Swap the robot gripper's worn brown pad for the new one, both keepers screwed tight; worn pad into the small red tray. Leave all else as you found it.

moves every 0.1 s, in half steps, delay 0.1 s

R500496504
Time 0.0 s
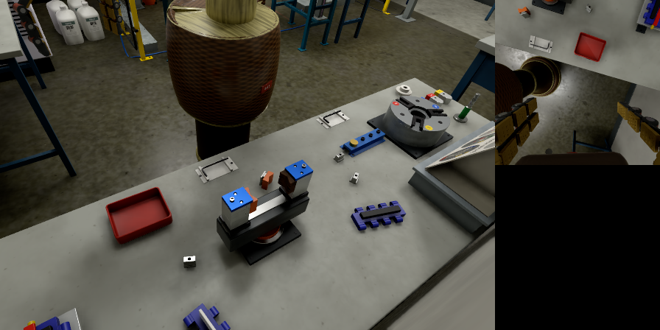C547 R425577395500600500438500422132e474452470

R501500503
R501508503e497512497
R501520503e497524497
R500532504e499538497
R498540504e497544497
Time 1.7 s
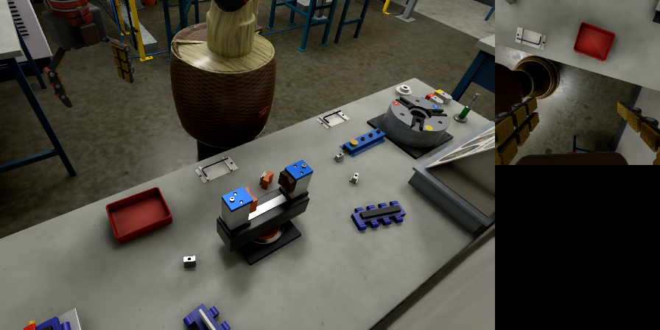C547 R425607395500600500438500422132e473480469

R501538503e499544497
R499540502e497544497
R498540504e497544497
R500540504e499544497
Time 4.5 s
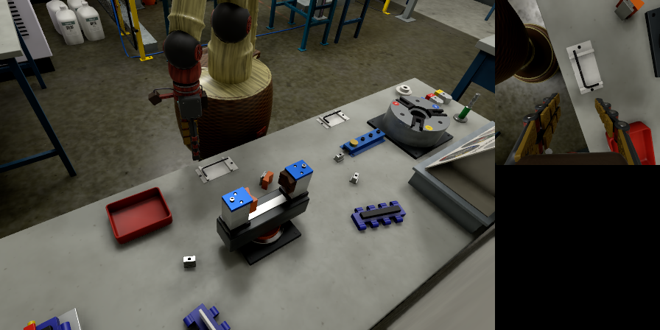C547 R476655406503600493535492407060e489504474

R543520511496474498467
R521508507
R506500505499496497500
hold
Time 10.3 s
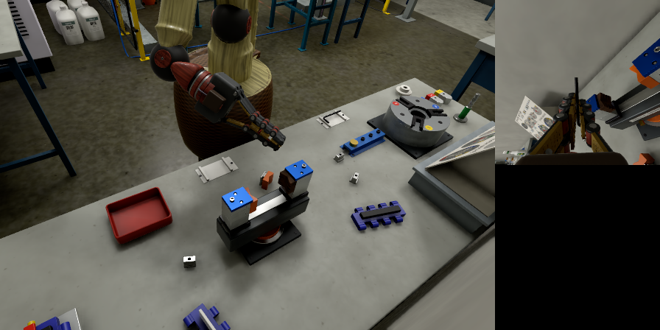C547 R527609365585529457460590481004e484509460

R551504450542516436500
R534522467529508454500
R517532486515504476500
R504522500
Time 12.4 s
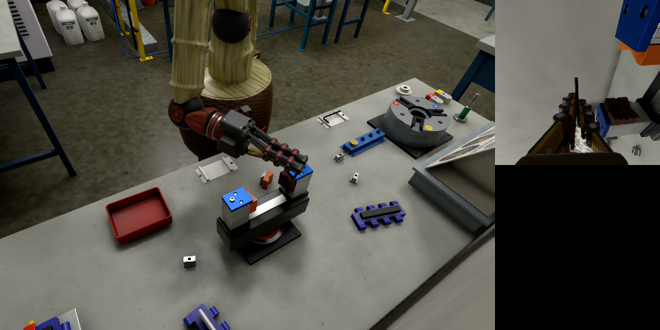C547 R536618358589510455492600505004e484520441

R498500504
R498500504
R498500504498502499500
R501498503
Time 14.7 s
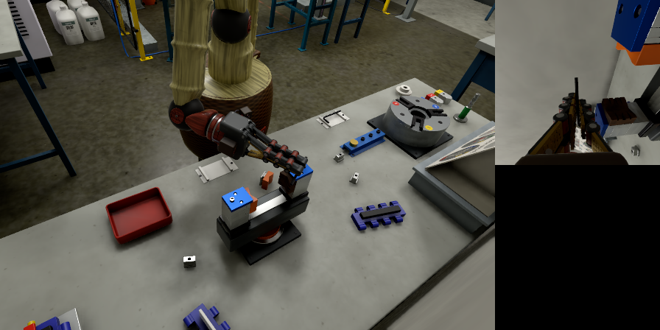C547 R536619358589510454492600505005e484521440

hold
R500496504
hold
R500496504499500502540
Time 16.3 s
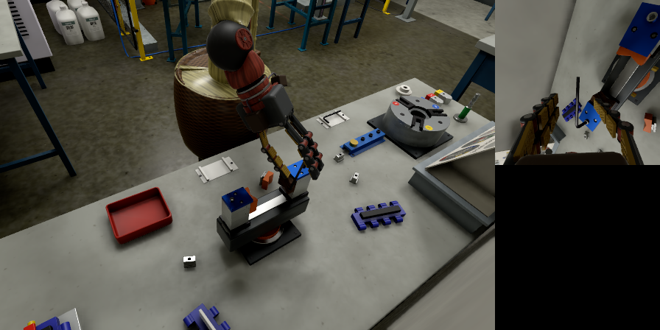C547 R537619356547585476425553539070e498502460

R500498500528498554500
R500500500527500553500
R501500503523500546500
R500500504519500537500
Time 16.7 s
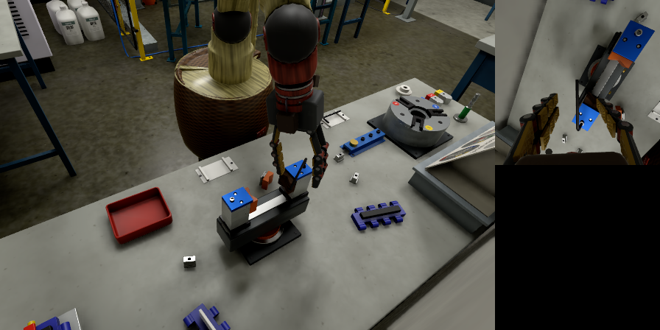C547 R538619355518598491413520545070e504503455

R498498505515500526500
R498498505510500517500
R498496505505500509500
hold
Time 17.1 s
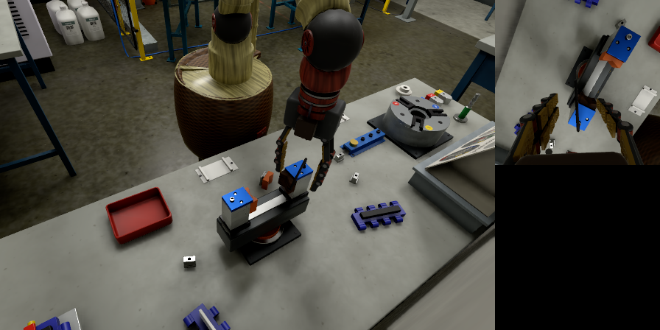C547 R538619355501600500411501546070e510507448

hold
hold
R502498501
R513500490
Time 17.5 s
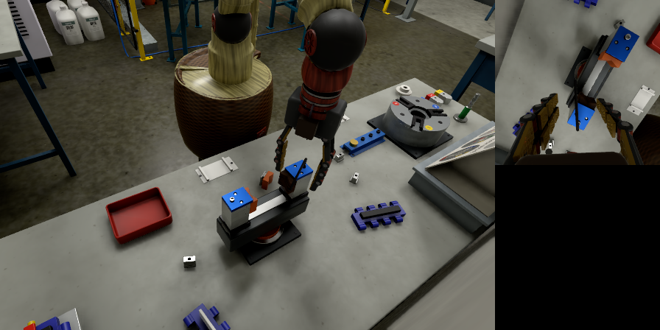C547 R538619355500600500411500546070e510507448

R527500479
R552498473499500502500
R573496474
R591496492500502500500
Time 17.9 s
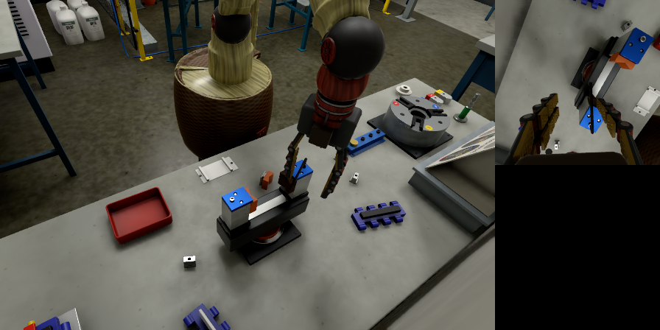C547 R545619350500600500411500546070e513510444

R593498517
R581496549498502499500
R556494575498504499500
R518492591
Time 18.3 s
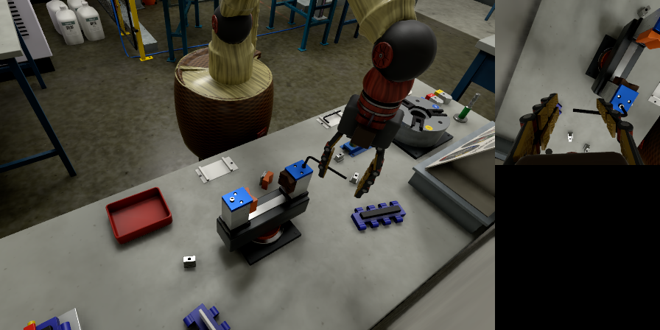C547 R563619355499600500412499547070e521512443

R483494593501504498500
R445496574501504498500
R421498550501506498500
R407498511
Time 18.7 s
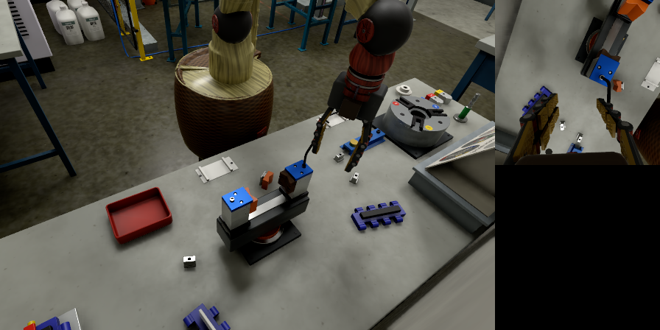C547 R555619372500600499413500550070e515503458

R408496474502506501500
R429498438502506501500
R457500415502506501500
R498498407499506502500
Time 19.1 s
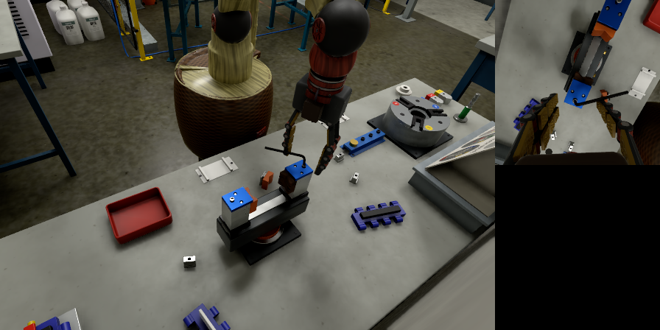C547 R541619362501600500415501553070e511505452

R531496415499508502500
R567494442497508501500
R585496472497508501500
R589494511497508501500
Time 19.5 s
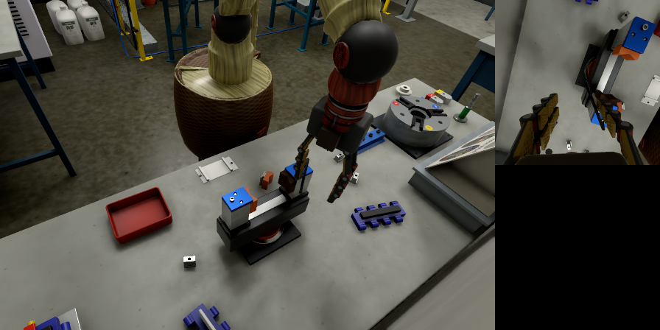C547 R549619349500600501418500558070e515512442

R579494544498508499500
R552494576498508499500
R518496591498508499500
R477494591499510497500
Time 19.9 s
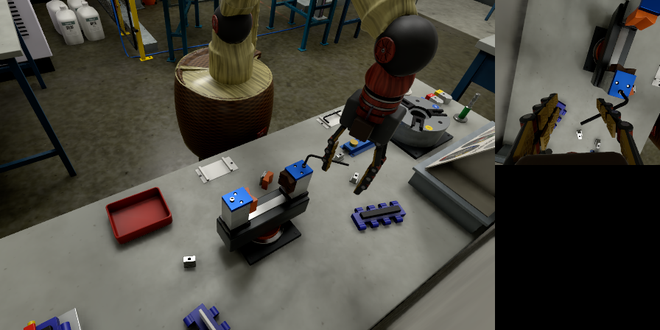C547 R563619360499600500422500563070e521509449

R442496575501510498500
R415496543501510498500
R406498510502510501500
R411498469502510501500
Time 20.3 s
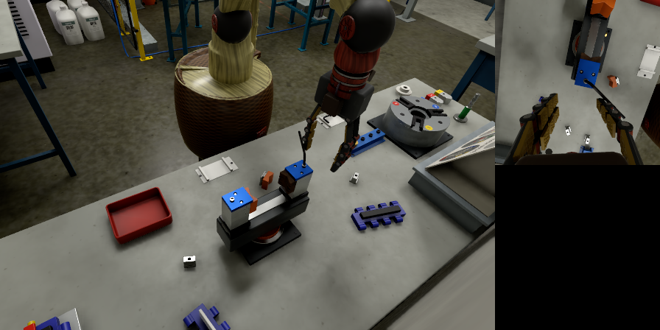C547 R551619371501600499426501568070e515504458

R429498438502510501500
R462498413502510501500
R496496406499510502500
R535498417499510502500
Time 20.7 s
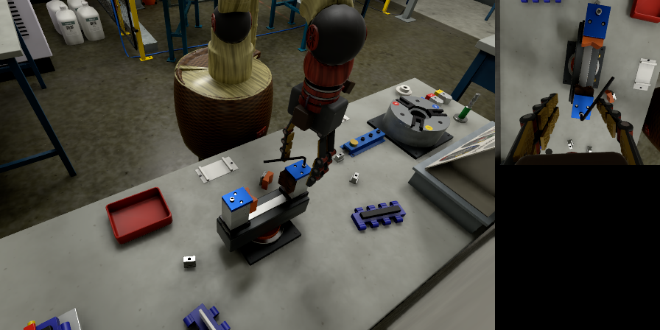C547 R539619357501600501431500573070e511506451

R564496441499510502500
R585494477497510501500
R589494511497512501500
R576496551498512499500
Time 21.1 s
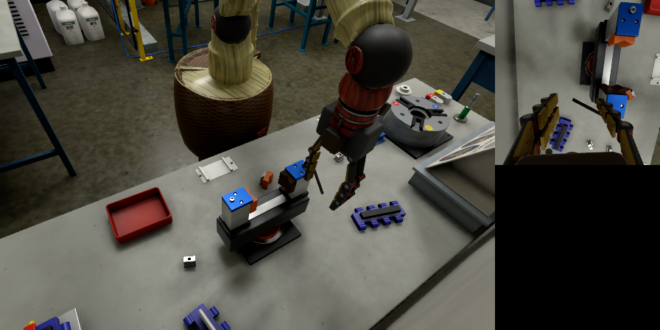C547 R553619346500600501437499578070e517514440

R551496577498510499500
R509496592498510499500
R475494590499510497500
R438494571501512498500
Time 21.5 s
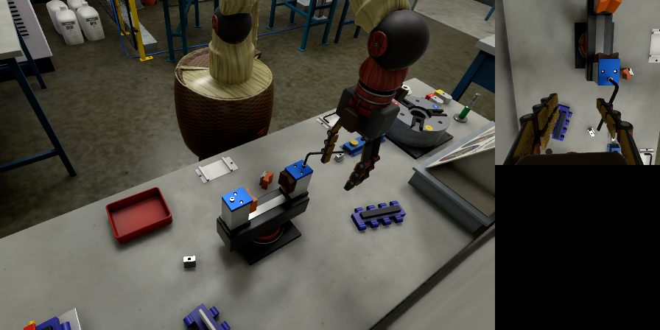C547 R559619364500600499444500583070e518507452

R414496545501512498500
R405498506502510501500
R411498469502510501500
R434498433502510501500
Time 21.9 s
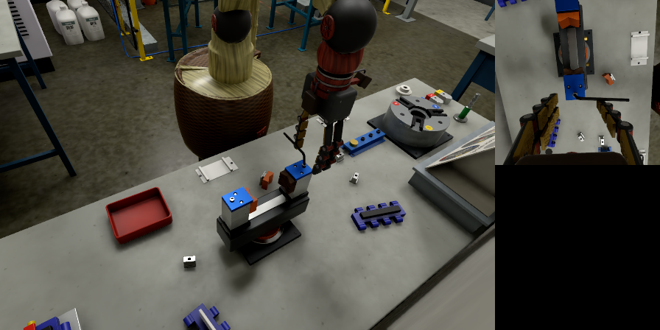C547 R544619368500600499450501586070e512504457

R460498412502510501500
R499498410501510503500
R534496419499510502500
R569494448497510501500
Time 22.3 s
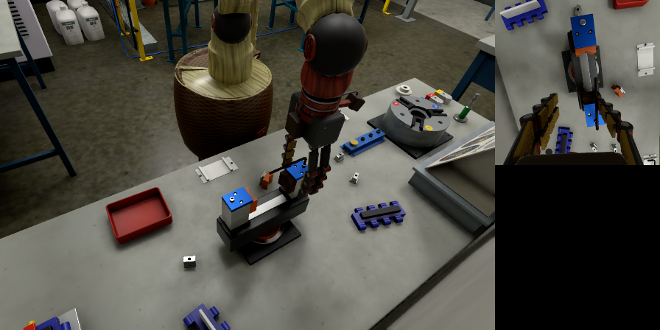C547 R538619350500600501456499590070e511509445

R587494477497510501500
R588494519497510501500
R574494551496510498500
R543494580498510499500
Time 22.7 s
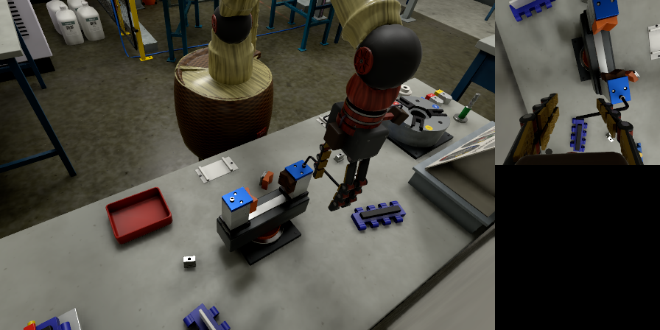C547 R555619347499600501463499593070e518515439

R510494594498510499500
R471496590501508498500
R439496573501508498500
R415498539503508499500
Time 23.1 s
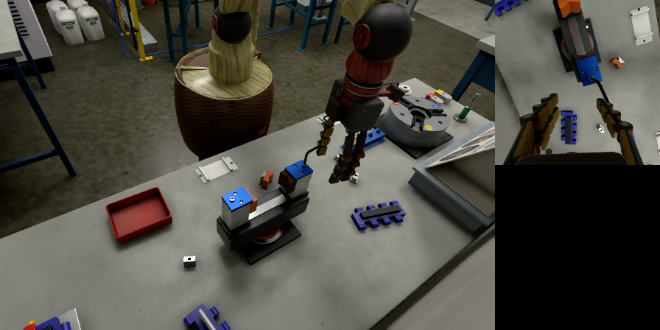C547 R553618366500600499470501595070e515506455

R405498506502508501500
R413498465502508501500
R433498435502508501500
R467496413500506500500
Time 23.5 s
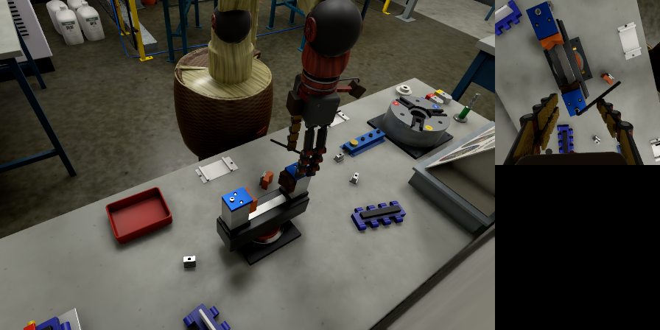C547 R536618361501600500475500597070e509506453

R501498409499506502500
R542496425499506502500
R572496447499506502500
R588494485497506501500
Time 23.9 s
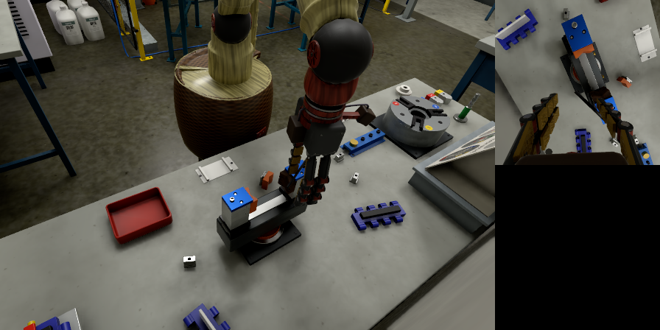C547 R540619346500600501479499598070e511512442

R588494519
R572494559498504499500
R547494582498504499500
R507494593498504499500
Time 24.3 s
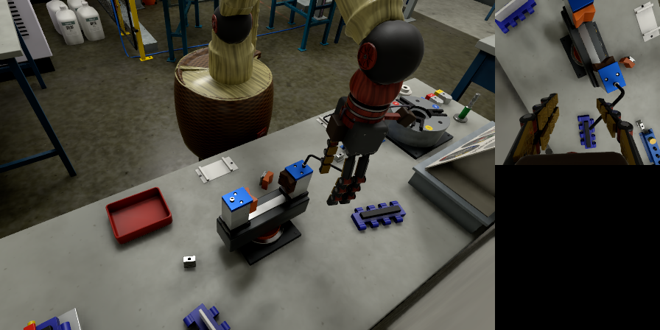C547 R557618353499600500482500598070e519512445

R472496593499504497500
R435498576
R412498555503502499460
R402502522502502501460
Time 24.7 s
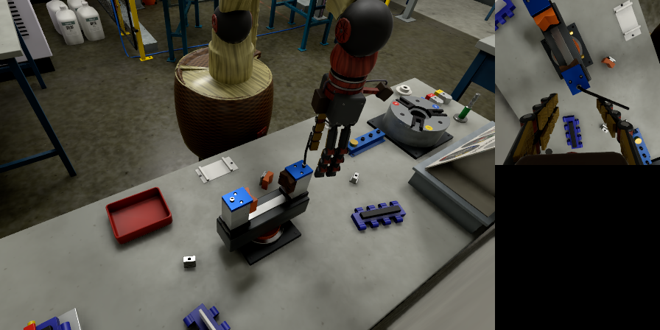C547 R549618368500600499484501599070e514505455

R404502494502502501460
R426502475
R452498470
R479496479499498502460
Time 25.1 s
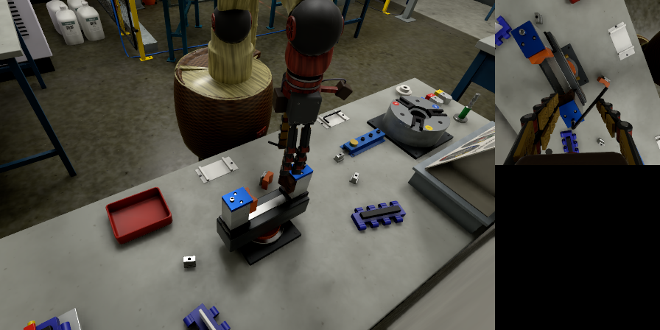C547 R531619365501600500485500599063e507504456

R494496495499500502460
R498496504499500502465
R500496504499500502460
R499496502499500502462
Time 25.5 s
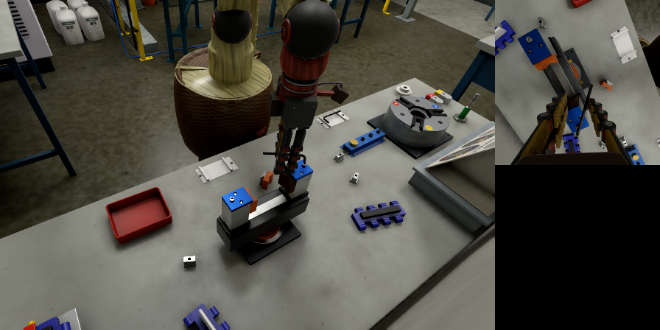C547 R530619364500600500485500599029e507504456

hold
Re503492493
hold
hold
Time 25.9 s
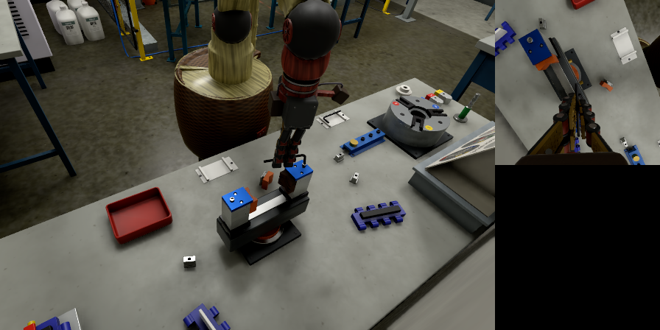C547 R530619364499600500485500599004e507504456

hold
hold
hold
R500498504
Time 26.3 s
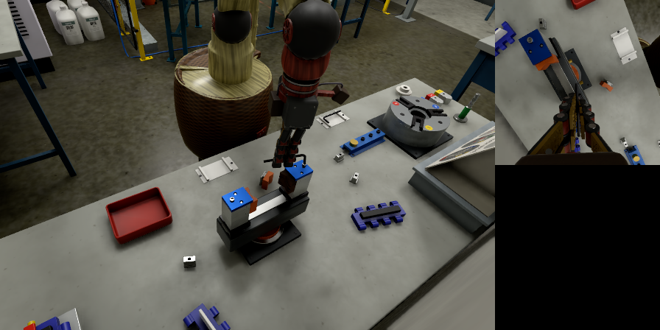C547 R530619364499600500485500599003e507504456

hold
hold
hold
hold
R500500504
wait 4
R500500504
hold
hold
R502500496499484502500
R505500489498466504500
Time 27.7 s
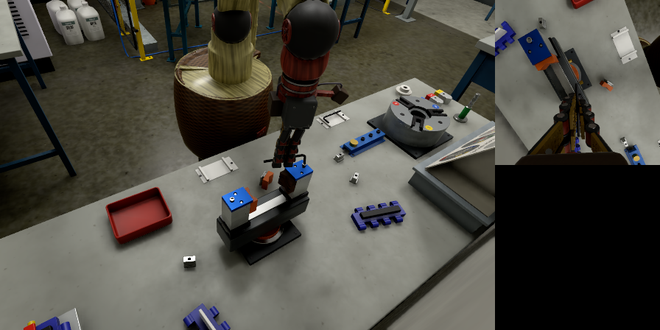C547 R530619364500600500485500599003e507504455

R511496481497444507500
R518494475494430513500
R522494475491422516500
R527494479490420513500
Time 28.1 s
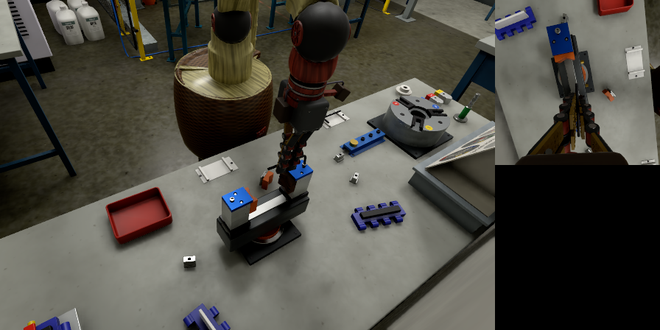C547 R532619360495600498453500588003e509505453

R528496482490420507500
R531498485495420502500
R531500490498420499500
R534500493500420500500
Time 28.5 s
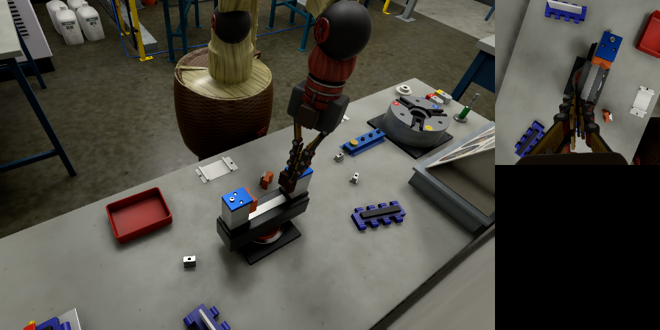C547 R538618354494599488410500544003e511505454

R534500498500420500500
R534500502500420500500
R533500508499420497500
R534500513499420497500
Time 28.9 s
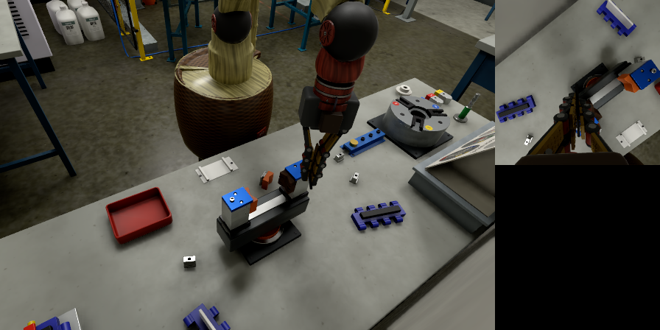C547 R544618353500599487400499497003e512506453

R531500518500420500500
R530500522500420500500
R526500525500420500500
R524500530501420498500
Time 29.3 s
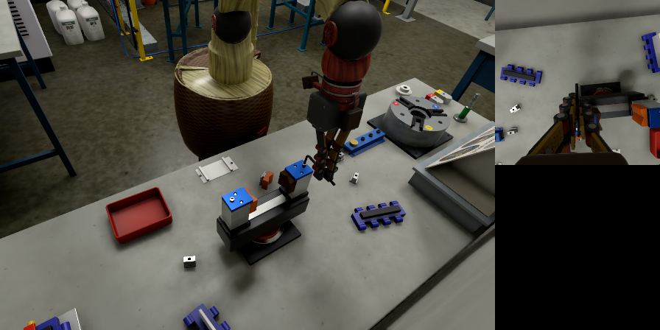C547 R551618355507599488417499444003e513506454

R518500532501418498500
R515500535500418500500
R510500537500420500500
R505500537502422501500
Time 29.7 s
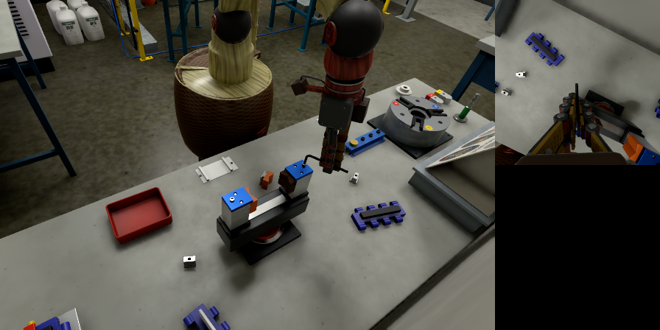C547 R556618362513599494466499406003e513505455

R501500531502436501500
R498500523502452501500
R498496514500474500500
R497492507
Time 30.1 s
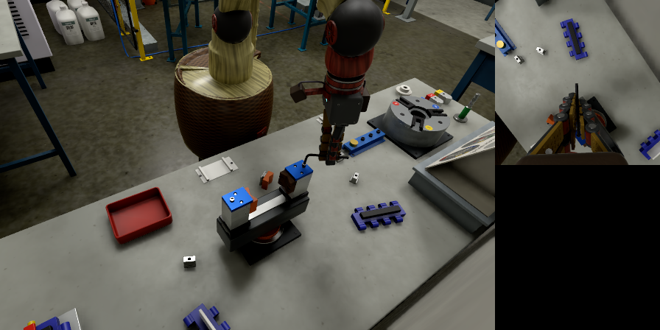C547 R556618366513599500503499400003e513505456

R498480504
R494470499502502501500
R473470481501516503500
R450480460501534503500
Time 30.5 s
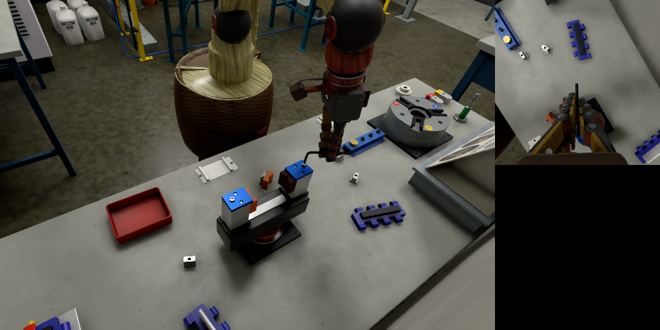C547 R555614366514599501506500400003e512504456

R427490439501550503500
R411496425499560502500
R404498420499564502500
R403496422497564501500
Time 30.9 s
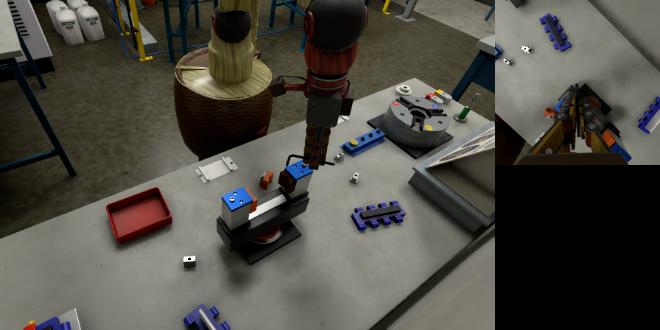C547 R540613353512599497470501404003e507507449

R405496423497564501500
R407496423497564501500
R412496428497562501500
R420498434496554500500
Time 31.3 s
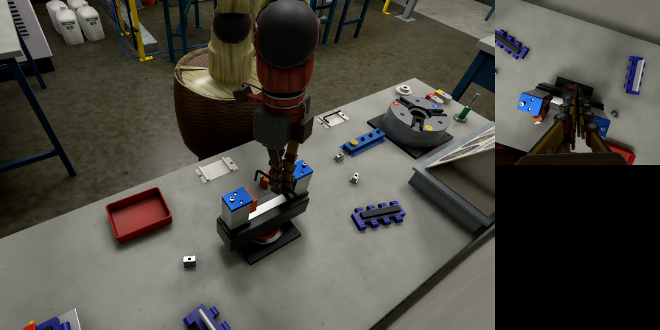C547 R523613339510599493436501423003e503510443

R443510455496538500500
R469520477497522501500
R490514493497510501500
R497504501
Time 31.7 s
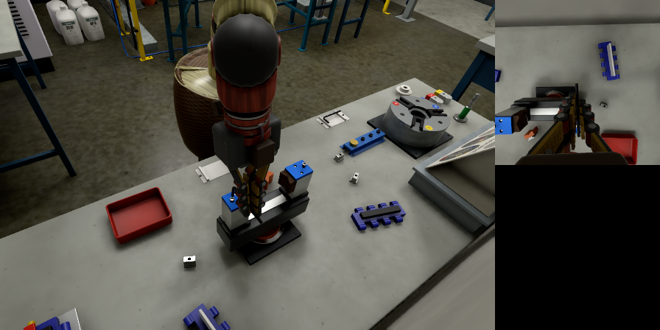C547 R510616328507599489416500445003e499515436

Re501498487
hold
R499496502
hold
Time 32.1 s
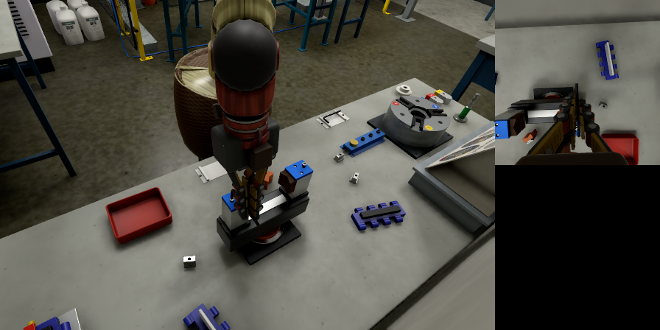C547 R510616328507599488416500446003e499514436

R500496504
R501496507499498497500
R502498510497498497500
R501498512497498497500
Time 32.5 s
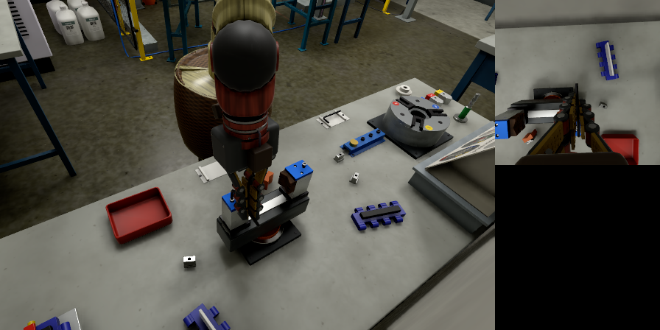C547 R511616328508599488416500445003e499514437

R502500510496498498500
R501500507498498499500
hold
R499498502
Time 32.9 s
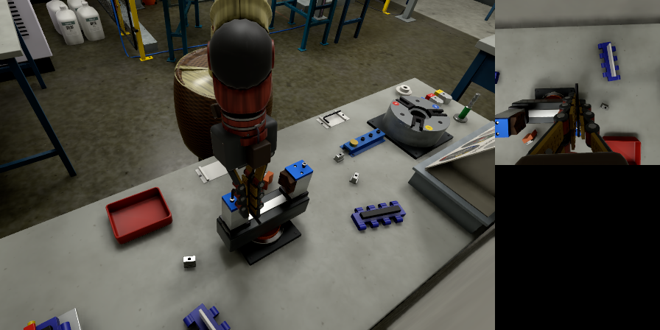C547 R511617329510599486417500444003e498513438

R499498502
hold
R500498504
R500498504
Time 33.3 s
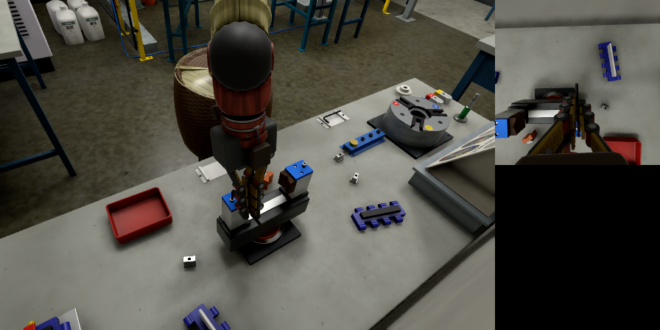C547 R511618329510599486417500444003e498513438

hold
R499500502
hold
R501500503
R501502503
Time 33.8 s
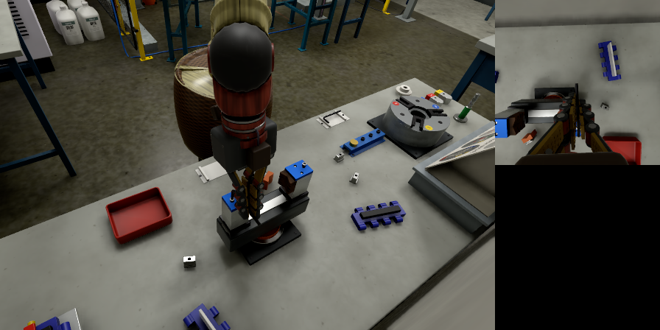C547 R511618329509599487417500444003e498513437

hold
R501496503
hold
hold
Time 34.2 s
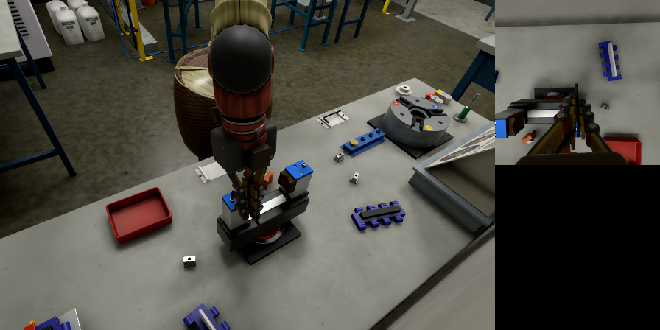C547 R511618329509599487417500444003e499514437

hold
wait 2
R499486502
R500480500
R503480497500500496500
